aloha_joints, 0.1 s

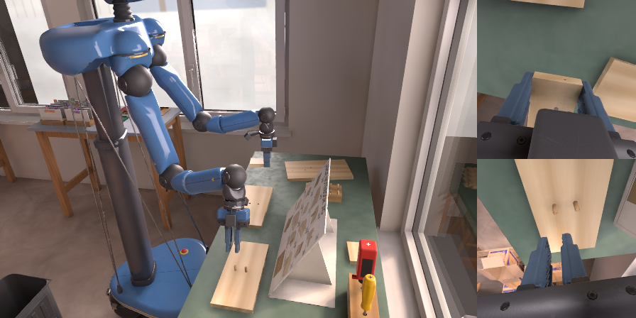R joints 42 13 102 -21 -103 56, 368 -583 906, -10 -38 -92, 97 -26 0, 17. L joints -25 30 77 0 -107 14, 557 -5 895, 0 -1 -100, -19 -98 1, 60. Torso joints 695. Base. Camera 372 -1432 1648, 3 89 -46, 100 -7 -6
[-0.432, 0.516, 1.349, 0.007, -1.865, 0.245, 0.64, 0.741, 0.224, 1.777, -0.362, -1.792, 0.971, 0.18, 0.695, 0.000, 0.000, 0.000]

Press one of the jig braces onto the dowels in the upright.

[-0.435, 0.521, 1.342, 0.005, -1.864, 0.247, 0.53, 0.745, 0.227, 1.772, -0.360, -1.791, 0.968, 0.18, 0.695, 0.002, -0.002, -0.038]
